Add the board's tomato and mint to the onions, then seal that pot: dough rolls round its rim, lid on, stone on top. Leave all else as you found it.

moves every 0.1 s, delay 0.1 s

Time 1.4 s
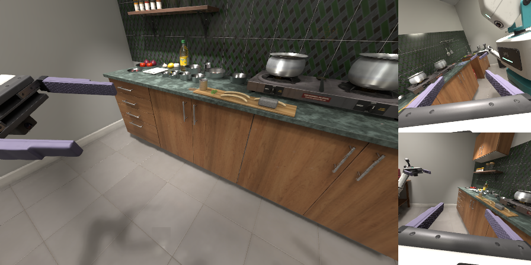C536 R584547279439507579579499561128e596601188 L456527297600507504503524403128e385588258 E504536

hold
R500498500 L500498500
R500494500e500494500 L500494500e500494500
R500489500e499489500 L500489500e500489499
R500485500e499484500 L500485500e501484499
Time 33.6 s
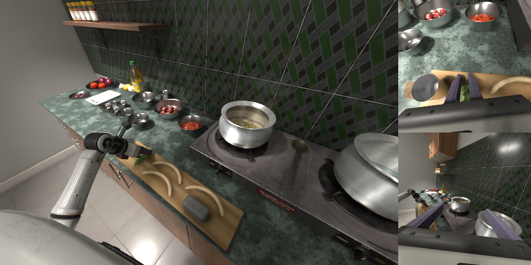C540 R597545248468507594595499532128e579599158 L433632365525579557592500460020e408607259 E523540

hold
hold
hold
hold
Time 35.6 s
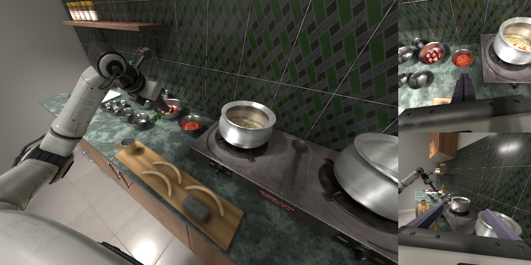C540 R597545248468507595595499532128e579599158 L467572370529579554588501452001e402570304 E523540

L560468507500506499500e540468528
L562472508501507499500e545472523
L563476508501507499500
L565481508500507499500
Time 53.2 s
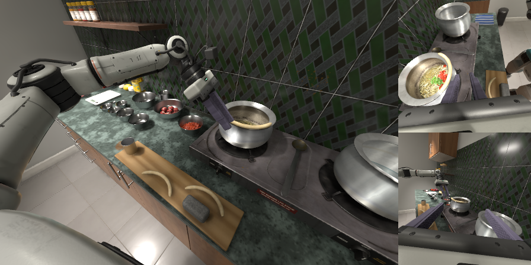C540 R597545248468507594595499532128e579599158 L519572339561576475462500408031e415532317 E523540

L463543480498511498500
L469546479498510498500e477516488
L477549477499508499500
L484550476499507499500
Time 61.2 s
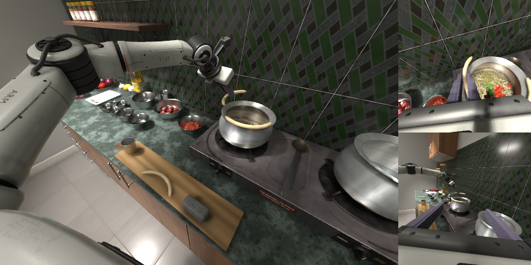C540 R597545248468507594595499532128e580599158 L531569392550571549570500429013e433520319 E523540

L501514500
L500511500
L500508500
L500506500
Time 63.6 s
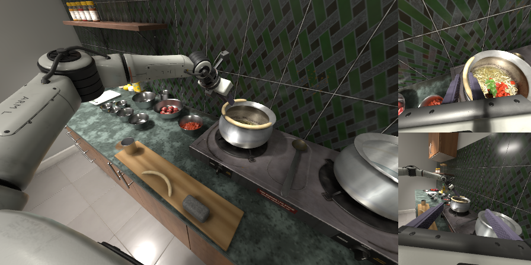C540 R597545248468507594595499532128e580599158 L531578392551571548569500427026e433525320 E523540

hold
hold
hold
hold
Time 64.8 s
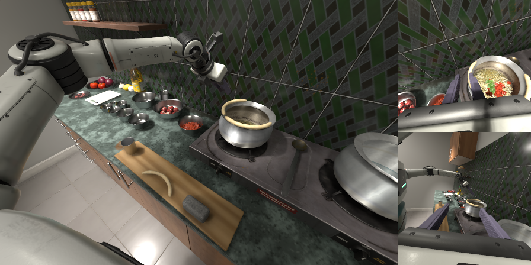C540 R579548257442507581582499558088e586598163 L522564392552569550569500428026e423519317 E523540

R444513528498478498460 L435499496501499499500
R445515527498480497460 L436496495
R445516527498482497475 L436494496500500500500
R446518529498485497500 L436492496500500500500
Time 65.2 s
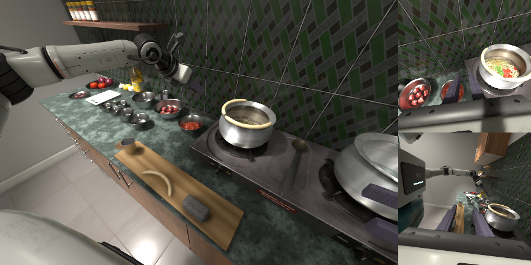C540 R554553269419511557557499582048e599595175 L494564390553567552570500429026e399523309 E523540

R447519529498487496500e509500551 L437490496e464508471
R448521529498490495500e499505553 L442488496
R448522530498493495500e491507552 L449488497500500500500
R449524531498495495500 L461491498
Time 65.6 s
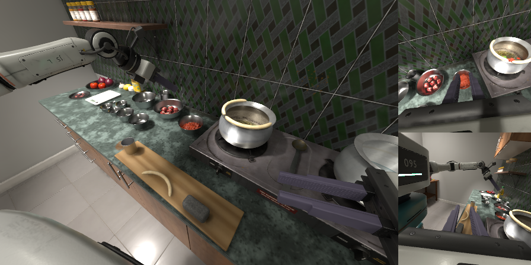C540 R530562282409517538538499592031e603595197 L467559388553567552570500429026e383527296 E523540

R450526531498497494500 L474494499
R452528531498500493500 L488497499
R453530532497502493500
R453532532497504492500e471506534
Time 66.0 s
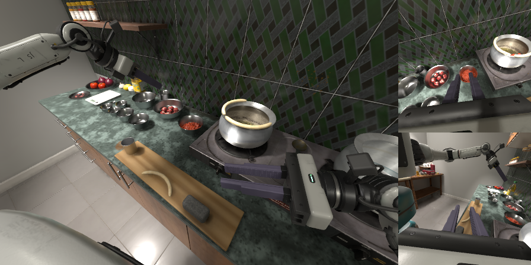C540 R508573295409526532533500595031e596597217 L454556387553567553570500429026e378530291 E523540

R454534531497505491500e468506531
R456536531497507491500e467506527
R458539531496510491500
R460541530495512490500
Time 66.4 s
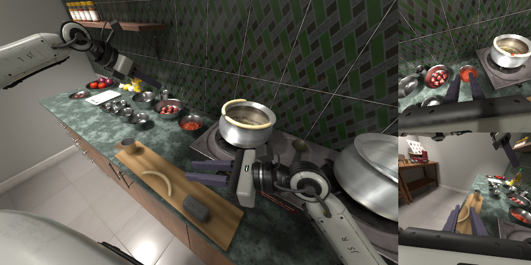C540 R487588308415539535538500592031e582599231 L455556387553567553571500429026e378530291 E523540

R462542529495513489500
R467542526494514490500
R473539522494514491500
R482529515495511493500
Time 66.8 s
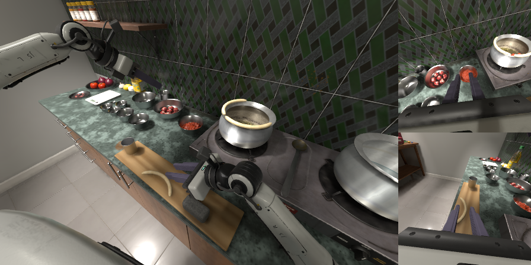C540 R471607320429554545554500584031e566601239 L455556387553567553571500429026e378530291 E523540

R490517509497508496500
R496508505499504498500
hold
hold
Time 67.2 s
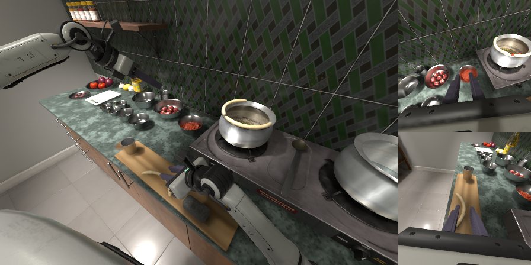C540 R465616325439561550563500578031e556601241 L455556387553567553571500429026e378530291 E523540

hold
R495508504
R490516508500499500500
R486523511500498500500
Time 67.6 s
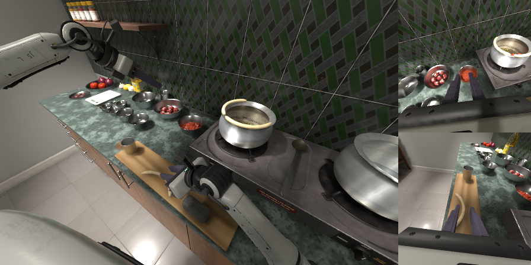C540 R465617326439561550563500577031e556601241 L455556387553567553571500429026e378530291 E523540

R484525513500497500500
R487521510
R491516507
R494512504
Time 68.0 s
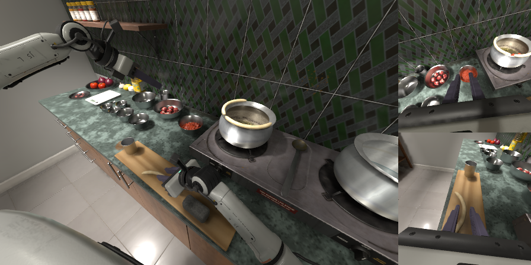C540 R458627330437561548561500580031e551599244 L455556387553567553571500429026e378530291 E523540

R496508503
hold
hold
R500500500500500500482
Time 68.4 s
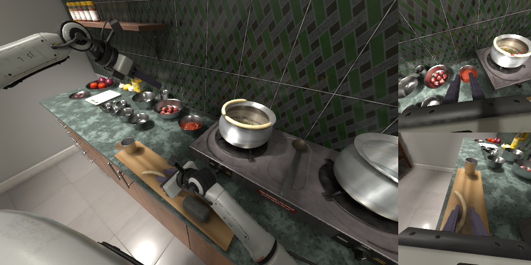C540 R456630332437561548561500580031e549599244 L455556387553567553571500429026e378530291 E523540

hold
hold
hold
hold
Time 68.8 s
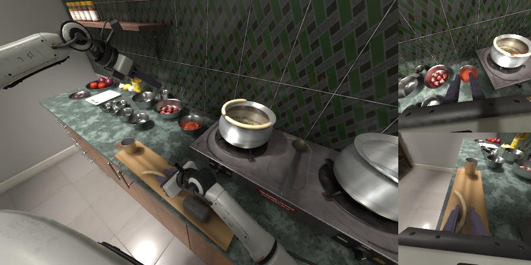C540 R456630332437561548561500580025e549599244 L455556387553567552571500429026e378530291 E523540

hold
hold
hold
R500492500
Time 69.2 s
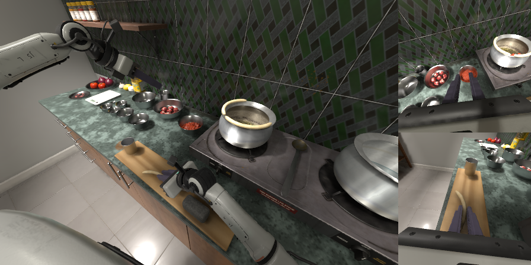C540 R456630332437561548561500580014e549599244 L455556387553567552571500429026e378530291 E523540

R501482501
R506470503
R511461505
R519453508500502500500
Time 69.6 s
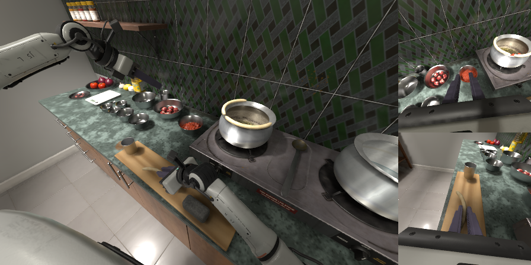C540 R457623332437561548561500580014e550598246 L455556387553567552571500429026e378530291 E523540

R525448511500503500500
R532448514500504500500
R536450516500506500500
R540454518500507500500
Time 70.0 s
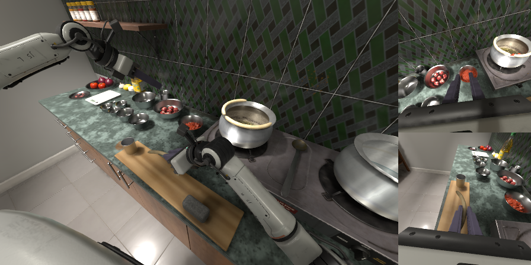C540 R468601337439561551564500577014e556591253 L455556387553567553570500429026e378530291 E523540

R543457519500507500500
R546461520500508500500
R548464521500509500500
R551468522500510500500e516483507
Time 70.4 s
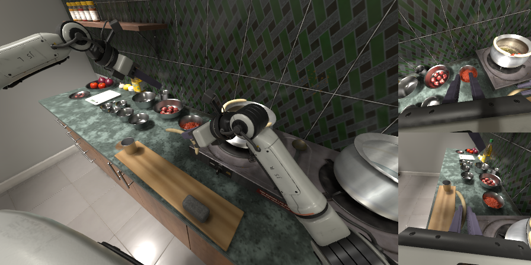C540 R487582345445561557572500569013e564582258 L455556387553567552570500429026e378530291 E523540

R553471524500510500500e516483506
R555474524500510500500e517482505
R556477524500510500500e518482504
R557481525500510500500e517483503
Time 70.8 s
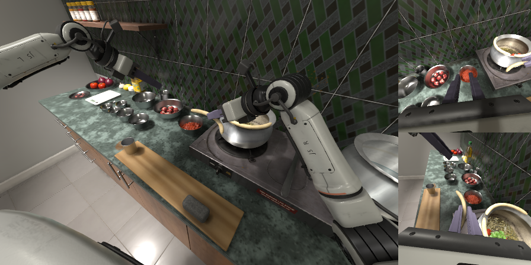C540 R511569355454561564582500558013e572574261 L455556387553567553571500429026e378530291 E523540

R558485525500511500500
R559488525501511500500
R560492525501511499500
R560497525500511499500
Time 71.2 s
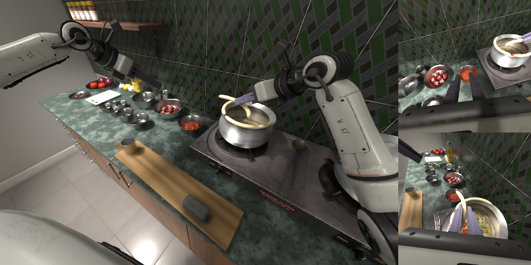C540 R536561366465561571590501544013e579566262 L455556387553567552571500429026e378530291 E523540

R559501525500511500500
R556508523500510500500
R549514519501509500500
R534515514501506500500e501500499
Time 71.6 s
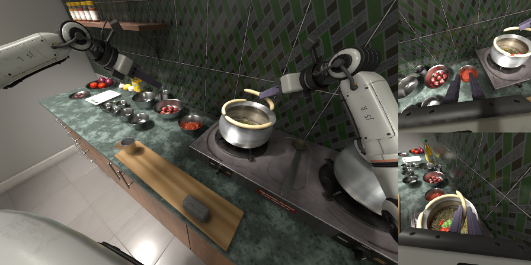C540 R565563378477562575596501528013e585559262 L455556387553567553571500429026e378530291 E523540

R520512508e498502500
R508507504500501499500e499501500
hold
hold
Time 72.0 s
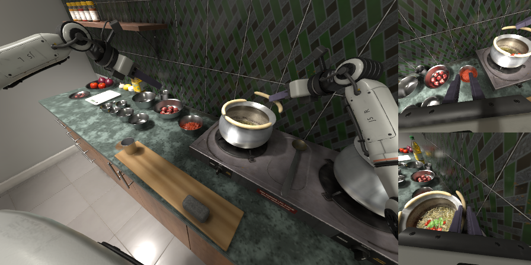C540 R573567381480562576597501525013e584560262 L455556387553567552571500429026e378530291 E523540

L500499500
hold
hold
hold
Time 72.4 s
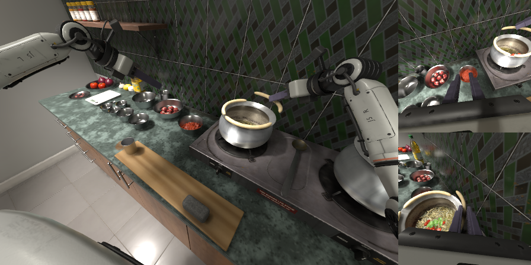C540 R573567381481562576597500524013e584560262 L454556387553567552571500429026e378530291 E523540

hold
hold
hold
hold
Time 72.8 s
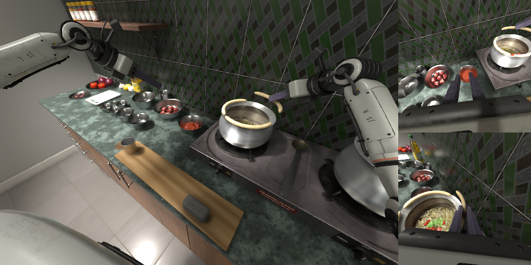C540 R573567381481562576597500524013e584560262 L455556387553567552571500429026e378530291 E523540

hold
hold
hold
hold
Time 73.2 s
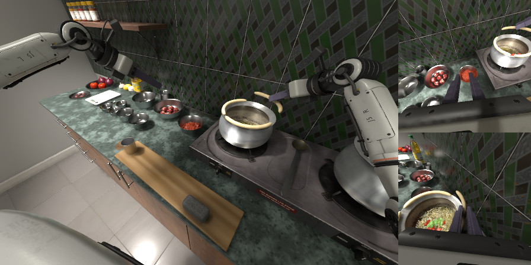C540 R573567381481562576597500524013e584560262 L455556387553567552571500429026e378530291 E523540

hold
hold
hold
hold
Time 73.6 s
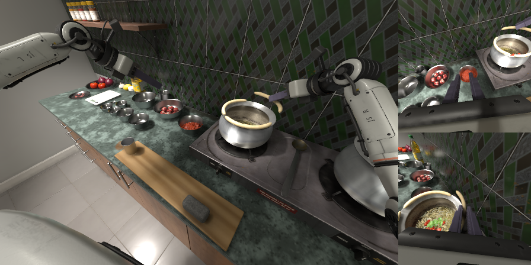C540 R573567381481562576597500524013e584560262 L455556387553567552571500429026e378530291 E523540

hold
hold
R499507501
R498514501
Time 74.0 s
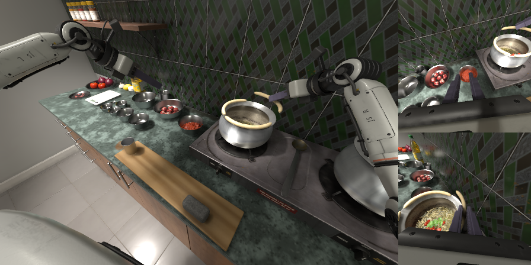C540 R573567381481562576597500524013e584560262 L455556387553567552571500429026e378530291 E523540

R497516501
R498513501
R499511501
R500509500
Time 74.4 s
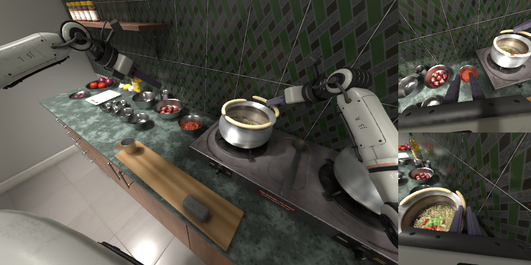C540 R572573382481562576597500524013e584563262 L455556387553567552571500429026e378530291 E523540

R500506500
R500504500
R500504500
R500504500
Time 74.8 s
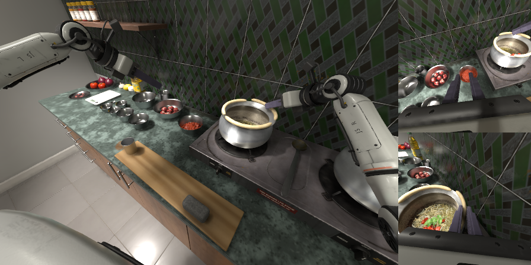C540 R572577382481562576597500524013e584565261 L455556387553567552571500429026e378530291 E523540

hold
R500500499500501500513
hold
R500500500
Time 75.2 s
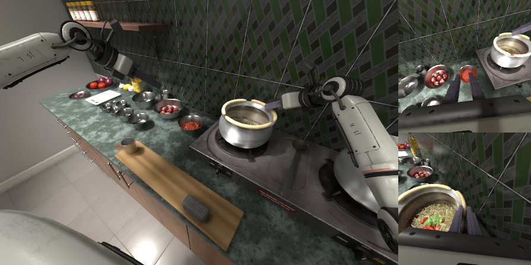C540 R572577382481562577597500524013e584565261 L455556387553567552571500429026e378530291 E523540

hold
hold
hold
hold
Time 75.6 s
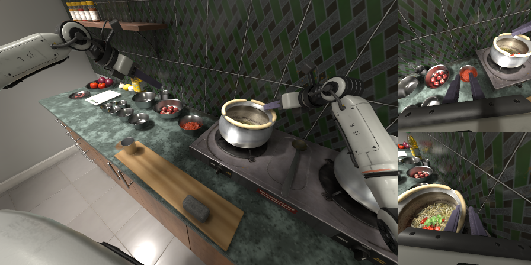C540 R572577382481562577597500524026e584565261 L455556387553567552571500429026e378530291 E523540

hold
hold
hold
hold
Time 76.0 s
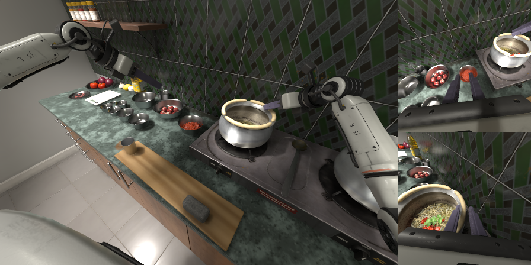C540 R572577382481562577597500524026e584565261 L455556387553567552571500429026e378530291 E523540

hold
hold
hold
hold
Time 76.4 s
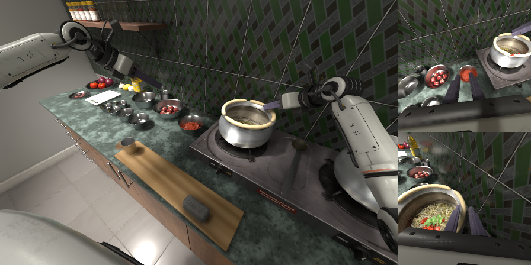C540 R572577382481562577597500524026e584565261 L455556387553567552571500429026e378530291 E523540

hold
hold
hold
hold
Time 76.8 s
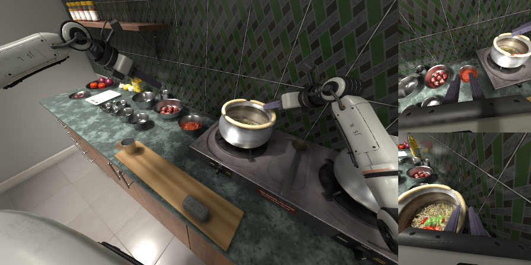C540 R572577382481562577597500524026e584565261 L455556387553567552571500429026e378530291 E523540

hold
R500490500
R501478499500500500507
R507470495500503500500
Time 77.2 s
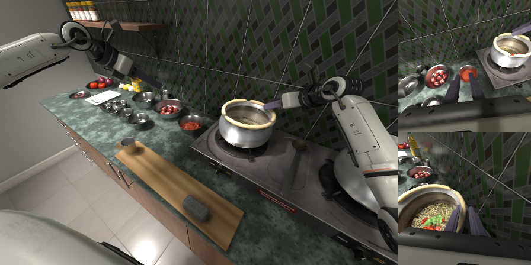C540 R572576382481562577597500524026e584564261 L455556387553567552571500429026e378530291 E523540

R515469489500508500500
R523475484499516500500e508499496
R528481481498523500500e507501495
R532485478498527500500e514495493
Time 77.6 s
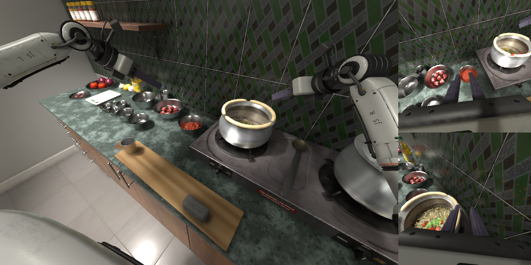C540 R578563377491562578599500511033e587561261 L455556387553567552570500429026e378530291 E523540

R535487475498529500500e521485491
R538490473498530501500e522479491
R538491471498529501500e521473492
R538493469498529501500e517472494
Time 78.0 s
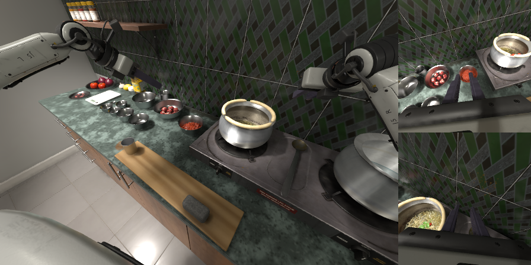C540 R593558366524564573595500468033e595556257 L455556387553567552570500429026e378530291 E523540

R540494467498530501500e514471494
R542495464498530502500e513470493
R544495462498530502500e512469492
R545496459499529502500e512469489 Le500501501
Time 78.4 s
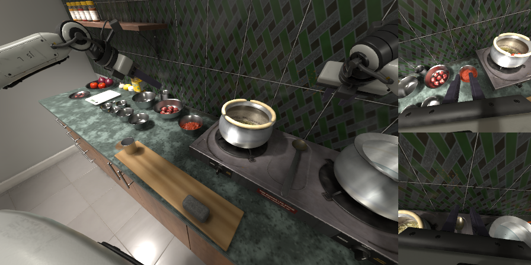C540 R611554352552566554571500430033e602543253 L454556387553567552571500429026e378530291 E523540

R547498457499529502500e512469487
R548500455499527501500e513470483 Le500498500
R549501454499525501500e513474481
R549501453499522502500e514485480
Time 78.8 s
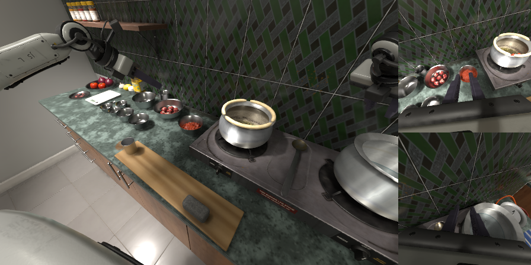C540 R631554333569568526535500406033e608530247 L454556387553567552571500429026e378530291 E523540

R549503454499520502500e514493479
R549506454500517501500e516495476
R548508455500515501500e516499474
R548509455500513501500
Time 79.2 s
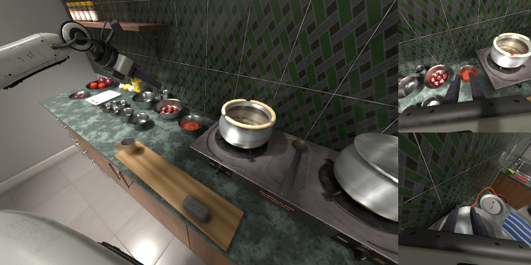C540 R653555312572569504505500400033e615525237 L455556387553567552570500429026e378530291 E523540

R548511456500511501500
R547514457499509500500
R546516457499508500500
R546518458500506500500
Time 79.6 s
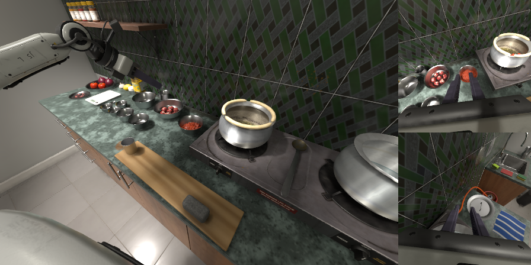C540 R674560293571570491487500401033e621528225 L455556387553567552570500429026e378530291 E523540

R545521458500505500500
R544526460500504500500
R542530462500503500500
R539535463500502500500
